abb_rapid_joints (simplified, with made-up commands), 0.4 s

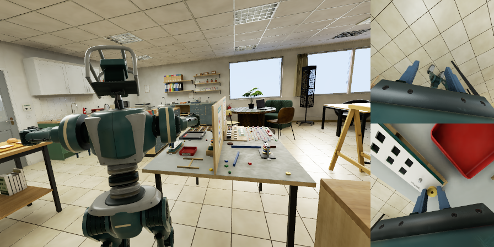R joints 82 34 -90 70 -95 83 -87, 568 -223 58, 0 0 -100, -83 -56 0, 24. L joints 78 70 -81 91 -94 87 -137, 463 422 92, 1 0 -100, 37 -93 0, 64. Torso joints 413. Base. Camera -756 -222 492, 98 -10 -19, -11 -99 -7
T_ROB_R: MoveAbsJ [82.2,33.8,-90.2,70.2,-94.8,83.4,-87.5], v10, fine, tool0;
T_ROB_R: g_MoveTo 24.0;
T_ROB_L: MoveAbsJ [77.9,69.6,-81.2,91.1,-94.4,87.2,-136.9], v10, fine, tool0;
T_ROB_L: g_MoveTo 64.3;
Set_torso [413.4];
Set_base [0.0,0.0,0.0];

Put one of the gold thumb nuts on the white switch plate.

T_ROB_R: MoveAbsJ [81.3,33.6,-88.6,69.9,-95.9,84.3,-36.6], v20, fine, tool0;
T_ROB_R: g_MoveTo 0.2;
Set_base [-0.2,0.1,0.0];
